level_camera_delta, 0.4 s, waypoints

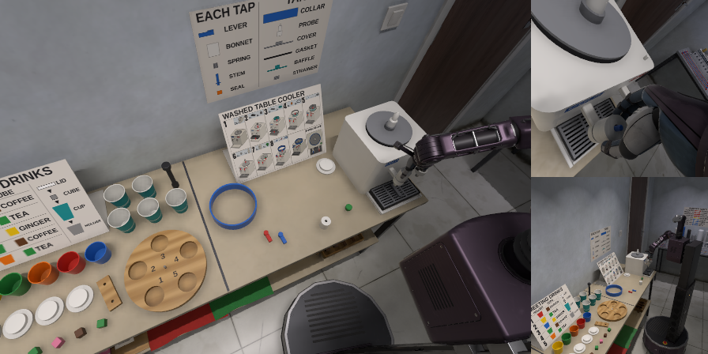R 498 781 518, -12 98 -13, 68 17 71, 36, tips 13 13 105, 20 63 105, 6 62 105, -9 36 47, -18 35 42. Base. Camera 988, 2 85 53, 100 -2 0

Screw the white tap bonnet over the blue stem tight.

R499500500500405501507t500497500i500504500m499505500r500498504l500498506 B500500500
